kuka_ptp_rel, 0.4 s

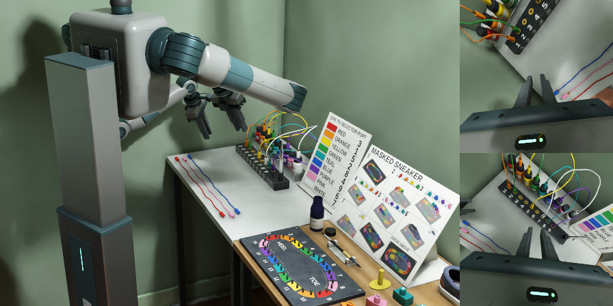R joints 63 18 -87 112 38 -100 84, 577 -28 1033, 44 -9 -89, 5 -99 13, 21. L joints 18 13 -17 104 14 -93 -47, 629 204 932, 39 -6 -92, -86 -39 -34, 21. Torso joints 927. Base. Camera -1036 -1377 1813, 69 61 -39, 66 -75 -1

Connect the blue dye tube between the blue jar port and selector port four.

R: PTP_REL {A1 -1.75, A2 4.30, A3 -3.88, A4 1.62, A5 11.50, A6 -1.07, A7 -12.37}
L: PTP_REL {A1 0.57, A2 2.71, A3 -8.53, A4 0.30, A5 -7.42, A6 -2.63, A7 -4.01}
